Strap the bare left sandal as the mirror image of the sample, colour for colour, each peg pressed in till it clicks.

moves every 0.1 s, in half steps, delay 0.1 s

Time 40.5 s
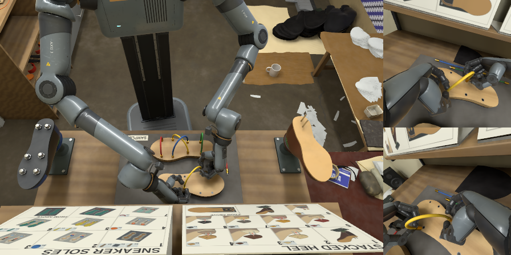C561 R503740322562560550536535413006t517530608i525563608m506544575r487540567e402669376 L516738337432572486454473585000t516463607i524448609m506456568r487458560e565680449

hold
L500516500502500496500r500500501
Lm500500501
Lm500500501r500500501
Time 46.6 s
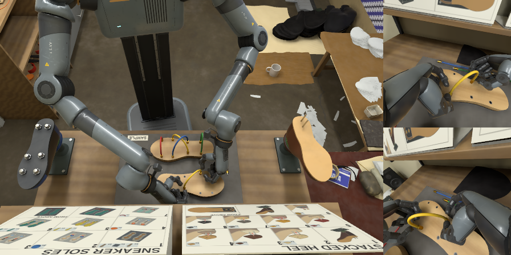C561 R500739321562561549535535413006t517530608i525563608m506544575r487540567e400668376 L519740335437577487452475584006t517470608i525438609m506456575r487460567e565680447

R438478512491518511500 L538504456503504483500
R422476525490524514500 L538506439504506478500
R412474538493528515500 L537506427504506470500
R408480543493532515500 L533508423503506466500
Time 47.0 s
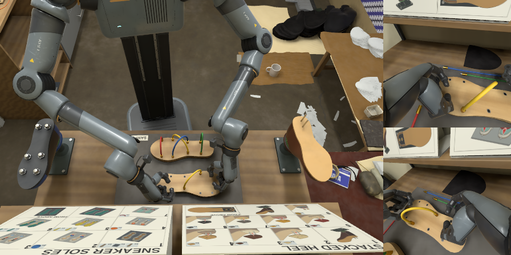C561 R487735322562569538521532408006t517530608i525563608m506544575r487540567e383667380 L528741327445583491452478585006t517470608i525438609m506456575r487460567e566676437

R409488545494536512500 L528508422503506463500
R413500547497538507500 L523508422502504462500
R417514546500538500500 L517510427501504460500
R431526541501534494500 L509510440501504463500
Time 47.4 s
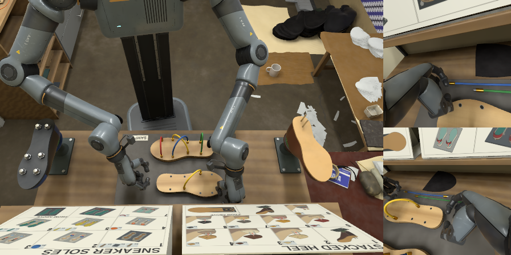C561 R467732331563575518493529404006t517530608i525563608m506544575r487540567e365671398 L535744309469595495452489587006t517470608i525438609m506456575r487460567e558674419

R449534536501528492500e479522574 L501508453501504467500
R468534528501522492500e492520557 L492510471502502474500
R481528518501514492500 L483510490501502480500
R493518510500508493500 L480510507501502487500
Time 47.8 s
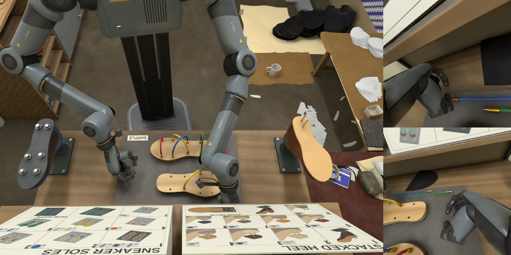C561 R455738338569572504473530409006t517530608i525563608m506544575r487540567e360676414 L537746299492600498453498588006t517470608i525438609m506456575r487460567e547671407

R496510505499504496500 L480506514501502494500
R498504501 L486504512500500497500
L493504507
hold
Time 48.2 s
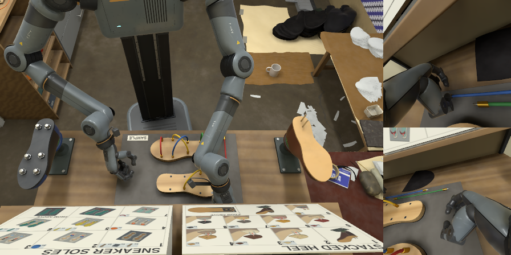C561 R454741339572569501471531410006t517530608i525563608m506544575r487540567e360677418 L533747301499600499454501589006t517470608i525438609m506456575r487460567e545673407

hold
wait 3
L500498500
hold
hold
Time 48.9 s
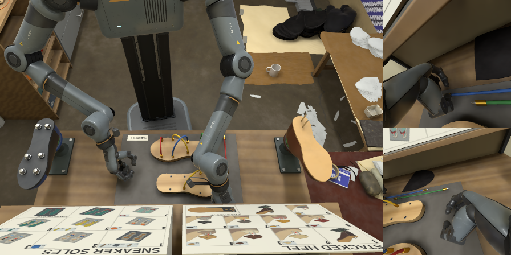C561 R454741339572569501471531410006t517530608i525563608m506544575r487540567e360677418 L533748301499600499454501589006t517470608i525438609m506456575r487460567e545673407

hold
L495502503502508499500
L492506506503514498500
L493512505502514499500e506494498
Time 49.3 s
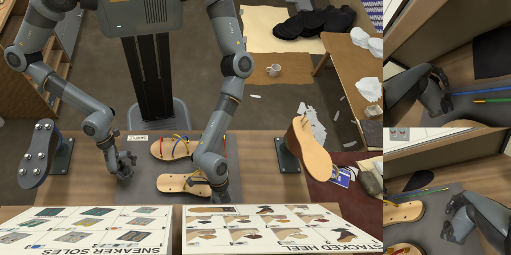C561 R454741339572569501471531410006t517530608i525563608m506544575r487540567e360677418 L532748301499600499457500590006t517470608i525438609m506456575r487460567e545673407

L495516503502510499500
L498514501
L497510500500502500500
hold
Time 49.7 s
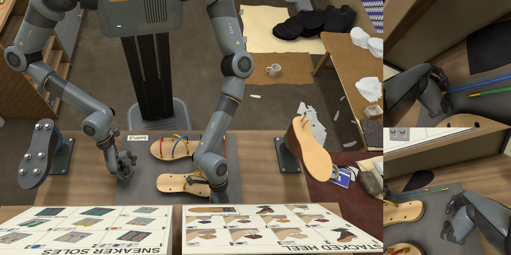C561 R454741339572569501471531410006t517530608i525563608m506544575r487540567e360677418 L531751302500600501463500593006t517470608i525438609m506456575r487460567e545672407

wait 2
L501502502
L500504500
L500504500
hold
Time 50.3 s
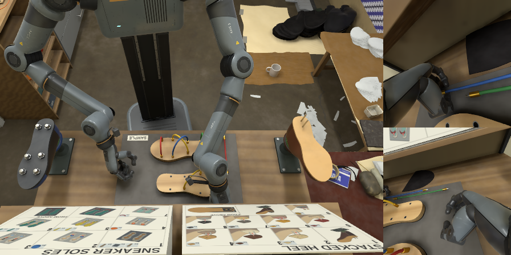C561 R454741339572569501471531410006t517530608i525563608m506544575r487540567e360677418 L531752302500600500463500593006t517470607i525438609m506456575r487460567e545672407

hold
Lt500495500i499505500
L500502500
hold
Lt500497500i499505500
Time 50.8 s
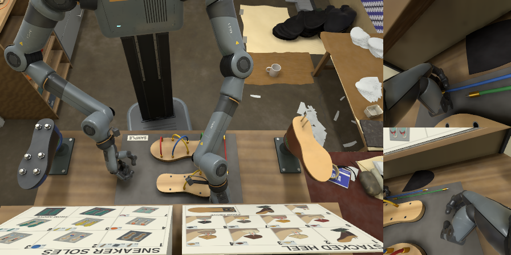C561 R454741339572569501471531410006t517530608i525563608m506544575r487540567e360677418 L531752302500600500463500593000t517466607i525442609m506456575r487460567e544673407

hold
Li500504500
Lt500497500i500504500
Li500505500
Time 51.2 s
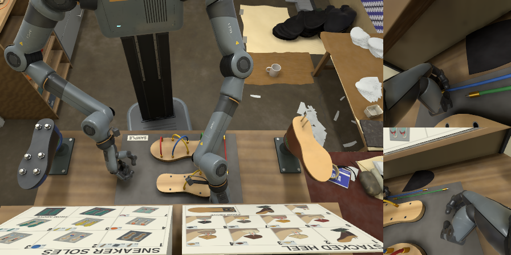C561 R454741339572569501471531410006t517530608i525563608m506544575r487540567e360677418 L531752302500600500463500593000t517464607i525446609m506456575r487460567e544673407

Lt500496501
Lt500495500i500503499
Lt501497498i500504497
L503500500501500502500t501491495i499509494m500500497r500500498
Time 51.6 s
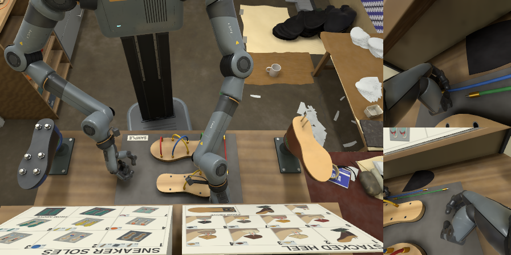C561 R454741339572569501471531410006t517530608i525563608m506544575r487540567e360677418 L531751302500600500463500593000t517463608i524447610m506456575r487460567e545672407

L505496497t502487493i499514491r500500497
L508488497501500504500i499512492m500500497
L510482500500498507500t501492497i499508496m500500497r500500497
L512482506502496506500t501494497i500506496m500500497r500500497
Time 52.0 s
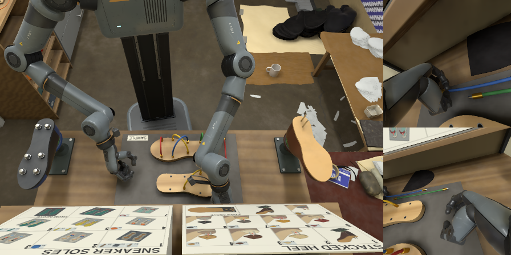C561 R454741339572569501471532410006t517530608i525563608m506544575r487540567e360677418 L532750302498600501463498593000t517462607i524449609m506456572r487460564e546672407

L514486510503496508500m500500497
L514488512503496508500m500500497r500500497
L515488514503494508500m500500497r500500497
L514490517504492509500m500500497
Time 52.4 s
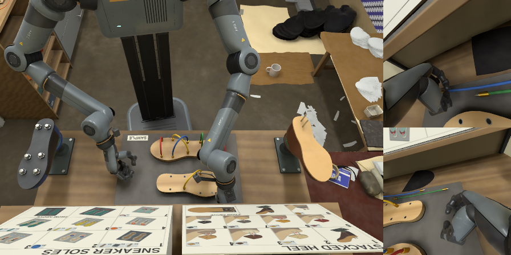C561 R454741339572569501471532410006t517530608i525563608m506544575r487540567e360677418 L535747304492600503460495592000t517463607i524449609m506456568r487460561e550671409

L515490521503490510500m500500497r500499498
L507492524501486512500r500499498
L499490523501480512500m500499498
L484488519500474514500r500499499
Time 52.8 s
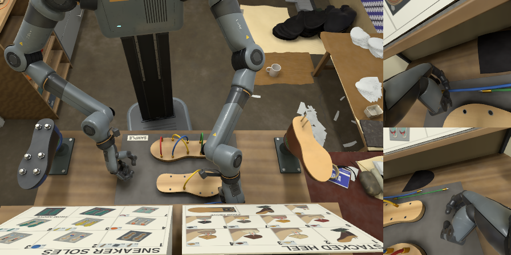C561 R454741339572569501471532410006t517530608i525563608m506544575r487540567e360677418 L537744309484599503452490587000t517463607i524449609m506456565r487459558e555672414

L471484511499470516500
L453480509495466518500t501493497i499507496r500498499
L441474510494462519500e485520510
L428464512491462521500e482522513
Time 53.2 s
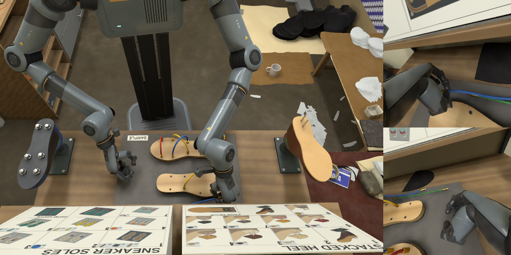C561 R454741339572569501471532410006t517530608i525563608m506544575r487540567e360677418 L528740311471596495434484573000t517463608i524449609m506455564r486458557e554675417

L417458514487466524500t501491496i499508495e477526516
L412450518487474524500t501490495i499510494
L411446523487484524500t502488494i499511493
L412440528487496524500t502487493i499512492
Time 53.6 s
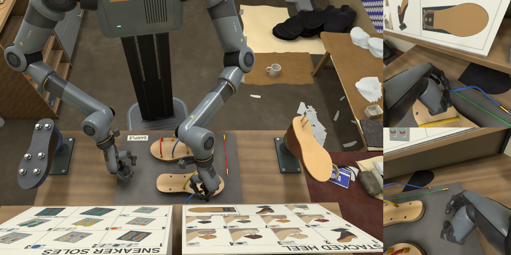C561 R454741339572569501471532410006t517530608i525563608m506544575r487540567e360677418 L510730314458588478422477558000t517462608i524449609m506455564r486457556e550681421

L417434532488510521500t503486493i499513491
L422432535489524520500e511504519
L432436538493534517500e523496515
L440438540493542515500t502486492e531488510
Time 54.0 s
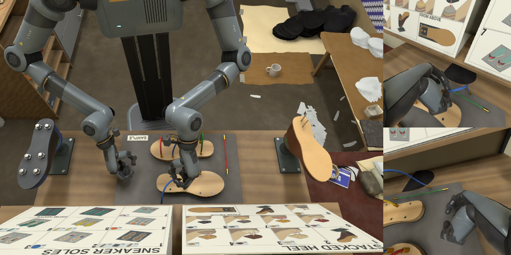C561 R454741339572569501471532410006t517530608i525563608m506544575r487540567e360677418 L491715321442578476433471568000t517462608i524449609m506455564r486457556e548684426

L450442540496550512500
L462452537499550508500
L471460532500548507500
L478468528499544506500
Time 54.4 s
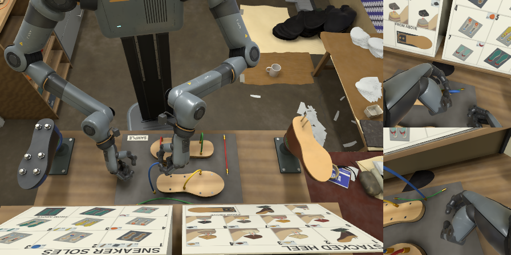C561 R454741339572569501471531410006t517530608i525563608m506544575r487540567e360677418 L480703331431573496463469588000t517462608i524449609m506455564r486457556e555681427

L485478523501538504500
L490490517501530502500
L494498512500522500500
L497502507500514500500t502487493i499511492
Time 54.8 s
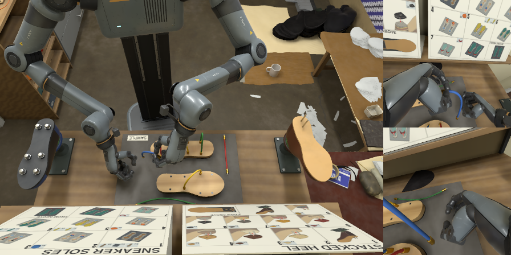C561 R454741339572569501471531410006t517530608i525563608m506544575r487540567e360677418 L477699336431571514487469594000t517462608i524450609m506455564r486457556e560676425

L500500503501508502500t501492496i499508495m500500499
R500500500 Lt501493497i499506496
hold
hold
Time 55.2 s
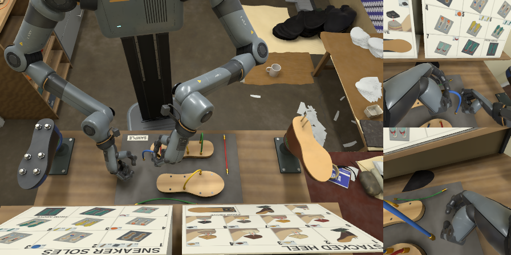C561 R454741339572569501471531410006t517530608i525563608m506544575r487540567e360677418 L477699337431571518492468595000t517462608i524449609m506455563r486457556e561675424

hold
Lm500500501
hold
hold
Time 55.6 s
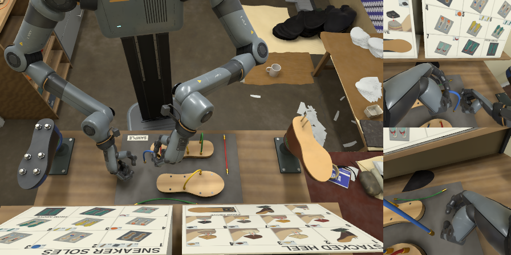C561 R454741339572569501471531410006t517530608i525563608m506544575r487540567e360678418 L477699337431571518492468595000t517462608i524449609m506455563r486457556e561675424

hold
hold
hold
hold
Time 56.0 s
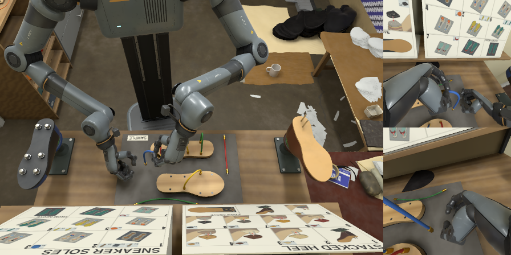C561 R454741339572569501471531410006t517530608i525563608m506544575r487540567e360678418 L477699337431571518492468595000t517462608i524449609m506455564r486457556e561675424

hold
hold
hold
hold
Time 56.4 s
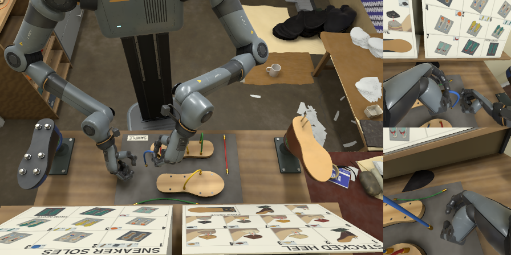C561 R454741339572569501471531410006t517530608i525563608m506544575r487540567e360678418 L477699337431571518492468595000t517462608i524449609m506455564r486457556e561675424

hold
hold
hold
hold
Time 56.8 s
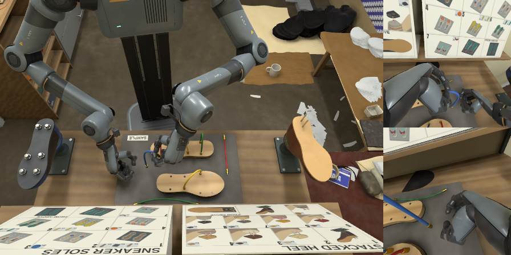C561 R454741339572569501471531410006t517530608i525563608m506544575r487540567e360678418 L477699337431571518492468595000t517462608i524449609m506455564r486457556e561675424

hold
hold
hold
hold
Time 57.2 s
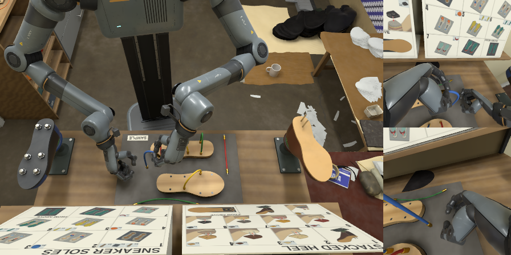C561 R454741339572569501471531410006t517530608i525563608m506544575r487540567e360678418 L477699337431571518492468595000t517462608i524449609m506455564r486457556e561675424

hold
hold
hold
hold
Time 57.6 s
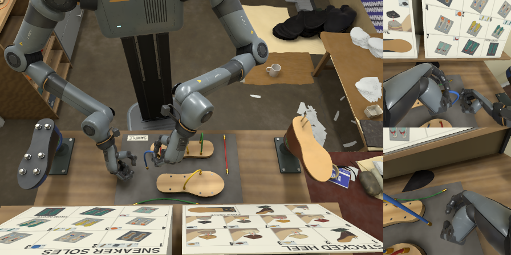C561 R454741339572569501471531410006t517530608i525563608m506544575r487540567e360677418 L477699337431571518492468595000t517462608i524449609m506455564r486457556e561675424

hold
hold
hold
hold
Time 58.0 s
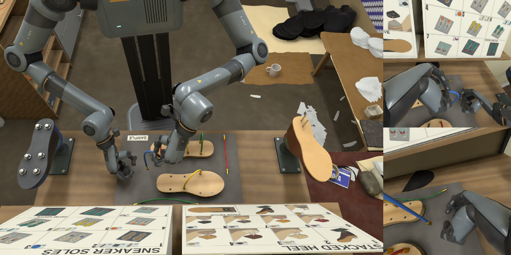C561 R454741339572569501471531410006t517530608i525563608m506544575r487540567e360677418 L477699337431571518492468595000t517462608i524449609m506455564r486457556e561675424

hold
L500504500
L501510502
L503518500
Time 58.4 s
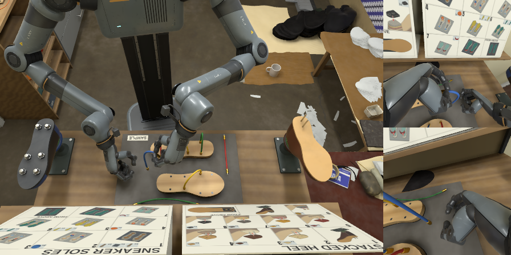C561 R454741339572569501471531410006t517530608i525563608m506544575r487540567e360677418 L477700337431571518492468595000t517462608i524449609m506455564r486457556e561675424

L504522499
L503522500
L503520500
L509514499
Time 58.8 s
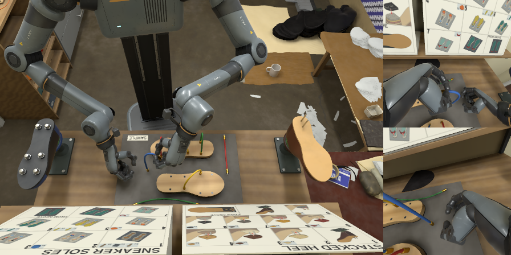C561 R454741339572569501471531410006t517530608i525563608m506544575r487540567e360678418 L477704337431571518492468595000t517462608i524449609m506455564r486457556e560676426

L515508497
L517504496
L512500496
L506498498
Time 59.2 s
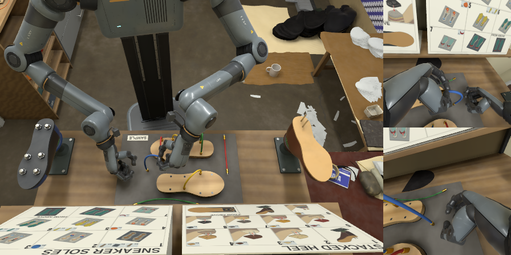C561 R454741339572569501471531410006t517530608i525563608m506544575r487540567e360677418 L480706336431571518492468595000t517462608i524449609m506455564r486457556e561676427

hold
hold
hold
R519508499
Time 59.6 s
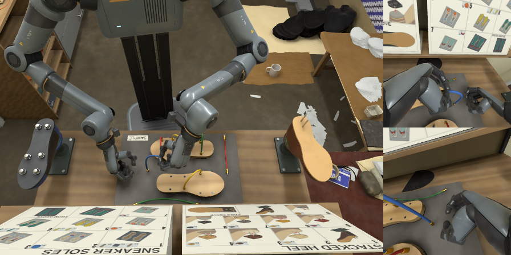C561 R454741339572569501471531410006t517530608i525563608m506544575r487540567e360678418 L481706336431571518492468595000t517462608i524449609m506455564r486457556e561676427

R537514496
R548514495500500503500
R549510497
R536506499
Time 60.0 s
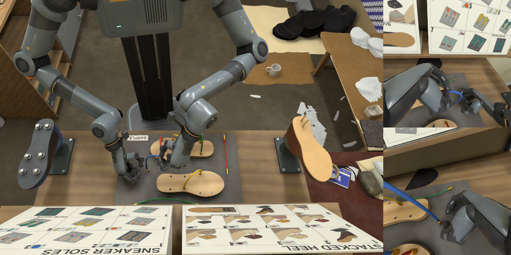C561 R464744338571570501471531410006t517530608i525563608m506544575r487540567e368683416 L481706336431571518492468595000t517462608i524449609m506455564r486457556e561676427

R520500501
R507500500
hold
hold
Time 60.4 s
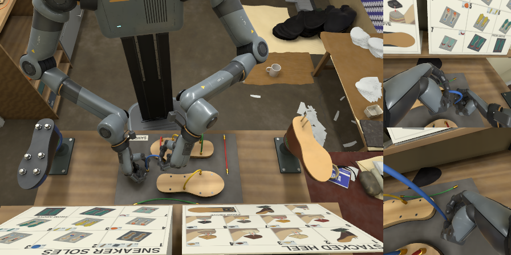C561 R466744338571570501471531410006t517530608i525563608m506544575r487540567e370684416 L481706336431571518492468595000t517462608i524449609m506455564r486457556e561676427

hold
R501498502t500504500i500496500
hold
Ri500496500
Rt500503500i500495500
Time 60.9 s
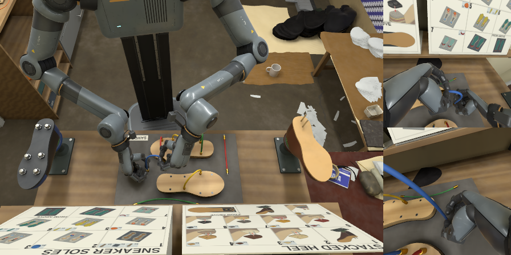C561 R466744338571570501471531410002t517533608i525559609m506544575r487540567e370684416 L481706336431571518492468595000t517462608i524449609m506455564r486457556e561676427

hold
Rt500503500i500495500
Rt500503500i500495500
Rt500504500
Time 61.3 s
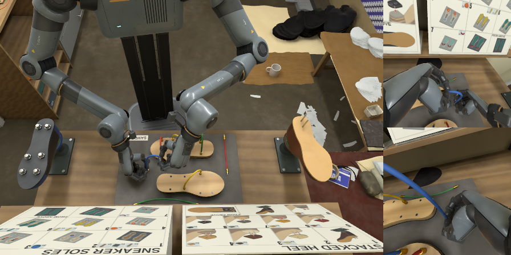C561 R466744338571570501471531410000t517536608i525555609m506544575r487540567e370684416 L481706336431571518492468595000t517462608i524449609m506455564r486457556e561676427

Rt500505499i500495499
Ri500494499
Rt501504498i500496498
Rt501509495i499492495m500500497r500500497
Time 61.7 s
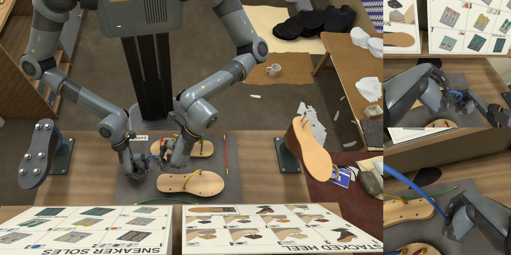C561 R466744338571570501471531410000t517536609i524552610m506544575r487540567e370684416 L481706336431571518492468595000t517462608i524449609m506455564r486457556e561676427

Rt502513493i499489492 L502500499
R502494499m500500497r500500497e497496495 L510504497
R506486498500502500500m500500497r500500497e497496492 L525506494
R521476495t502509496i499491495m500500497r500500497 L549514490501502502500
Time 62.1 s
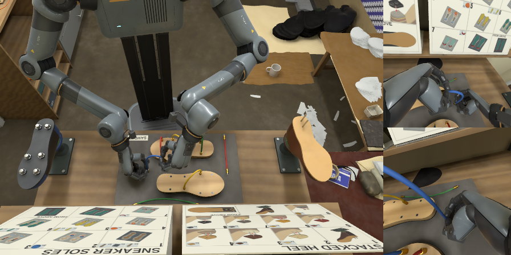C561 R467743338571570501471531410000t516538608i524552610m506544572r487540564e370684415 L482706336431571518492468595000t517462608i524449609m506455564r486457556e562676427

R537470493500504500500t502505498i500494497m500500497r500500497 L573522485
R556470492500506500500i500495497m500500497r500500497 L593530479501504504500
R568474489500506500500m500500497r500501498 L604540473501504504500t502492496i500508495
R573478485500508500500e559518476 L606546467502504506500
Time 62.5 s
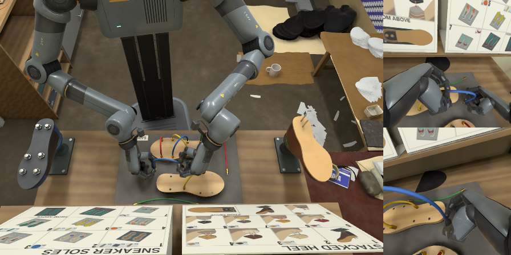C561 R476737337571570499467531411000t516537608i524552610m506544568r487540560e375686413 L499712332430569520495468595000t517462608i524449609m506455564r486457556e566673429

R573482485500508500500m500500499r500501500e563516475 L598554462502506506500t502491495
R572488488497508500500m500500501e568514479 L573568458503510508500t502489495i499510494
R571492489499508498500 L542578458504510509500t502488494i499511493
R564498489500508500500 L497570468503508508500t502487493i499512492
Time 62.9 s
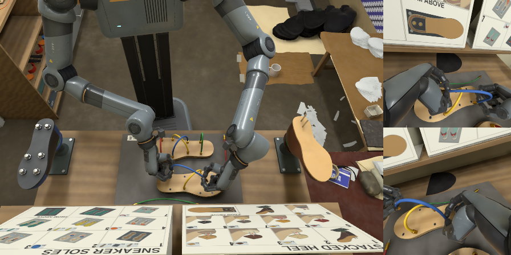C561 R492734334571570494462531413000t516537608i524552610m506544567r487541560e389690408 L518725323427564525503466594000t517462608i524449609m506455564r486457556e565670424

R549506490 L462558480501506504500t503485492i499513490
R531508495500504500500r500500501 L460540492501504502500
R513510498 L477524499500502500500
L492510499t502487493i499512492
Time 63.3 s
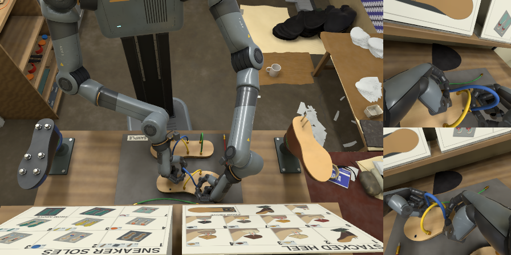C561 R502735332571570492459531414000t516537608i524552610m506544568r487541560e401691405 L512736319426560529509465593000t517462608i524450609m506455564r486457556e554673414

Lt502491496i500508495m500500499
R501500502 L500500500t502493497i500507496
Lt502493496
hold
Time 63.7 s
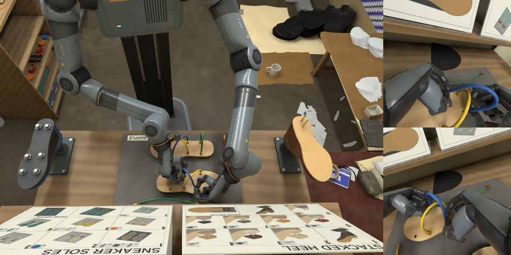C561 R502736332571570491459531414000t516537608i524552610m506544568r487541561e401691405 L511737319426560529509465593000t517462608i524449610m506455563r486457556e553673414

hold
R497502502 L504502502
R495506503 L507506503m500500501
R495506503 L506508501
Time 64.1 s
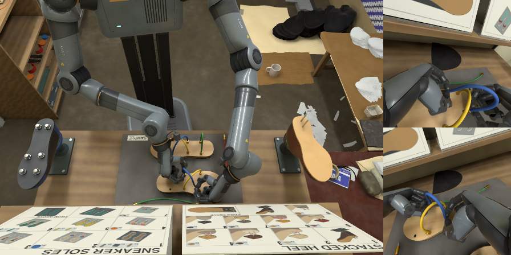C561 R502736332571570491459531414000t516537608i524552610m506544568r487541561e401691406 L512737320426560529508465593000t517462608i524449609m506455563r486457556e553673414

R500508503 L503506500
R501510502 L502508499
R500510500 L502510499
R500510500499500506500 L505508497
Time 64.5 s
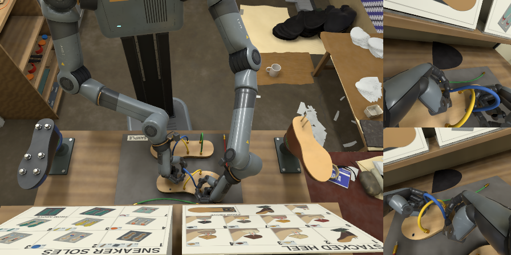C561 R502738333571570491459531414000t516537608i524552610m506544568r487541561e401692406 L513739319426560529508465593000t517462608i524450609m506455564r486457556e553673413

R504512502501500512500 L508504494
R507514500502500513500e516496484 L513504494t502491495i500508494
R509514499502500513500m500500501 L515506490t502489495i499509494
R504514499r500500501 Lt502488494i499510493
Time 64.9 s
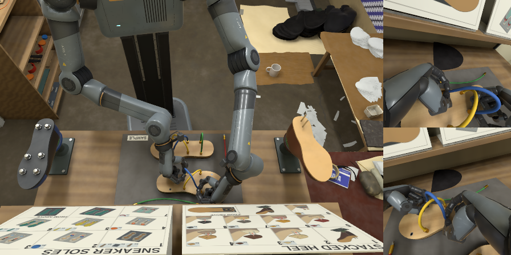C561 R502739333566574491457528414000t516537608i524552609m506544568r487541561e403691405 L514739318426560529509466594000t517463608i524450609m506455564r486457556e551673412

L508508497t502486493i499511492
Rm500500501 Lt503485492i499512491
Rr500500501 Lt503484492i499513491
R500514500m500500501
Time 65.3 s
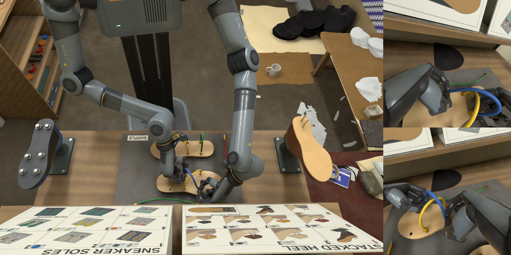C561 R503739333565576491456527414000t516537608i524552609m506544569r487541562e405691404 L514739318426560529509466594000t517463608i524450609m506455564r486457556e551672410

R500516500m500500501
R499520498
R497526500 Li499513490
R494530499
R492532499
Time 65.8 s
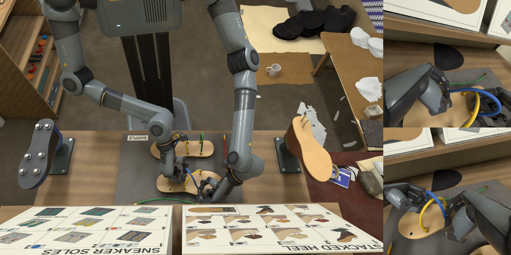C561 R503739333565575491457527414000t516536608i524551609m506544570r487541562e405691404 L514739318426561529508466594000t517463608i524450609m506455564r486457556e551672410

R490534497
R490534500
R491536501
R492536499
